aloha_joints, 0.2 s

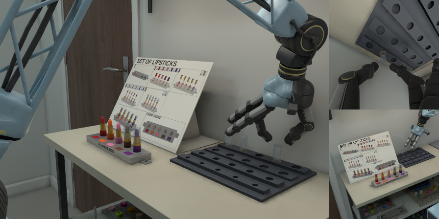R joints 20 22 3 94 20 54 -149, 760 -138 87, 26 23 -94, -52 85 7, 29, tips 0 -28 176, 30 125 157, 0 25 178, -30 124 157. Torso joints 249. Camera -8 -517 327, 67 71 -21, 73 -69 0
[0.357, 0.389, 0.060, 1.648, 0.348, 0.951, -2.595, 0.19, 0.000, -0.028, 0.176, 0.030, 0.125, 0.157, 0.000, 0.025, 0.178, -0.030, 0.124, 0.157, 0.249]

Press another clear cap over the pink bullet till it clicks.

[0.361, 0.404, 0.065, 1.671, 0.354, 0.914, -2.609, 0.19, 0.000, -0.028, 0.176, 0.030, 0.125, 0.157, 0.000, 0.025, 0.178, -0.030, 0.124, 0.157, 0.249]
